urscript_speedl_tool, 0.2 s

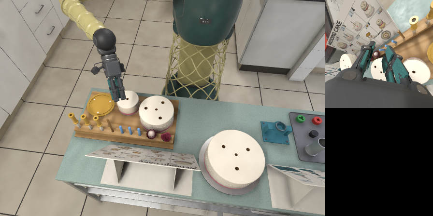R -192 715 518, 16 77 -62, -42 62 67, 30. Camera 991, 0 84 54, 100 1 0

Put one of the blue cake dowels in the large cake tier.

speedl(in_tool([-0.040, -0.034, 0.197, -0.50, -0.06, -1.07]), a=5)
rq_move(187)
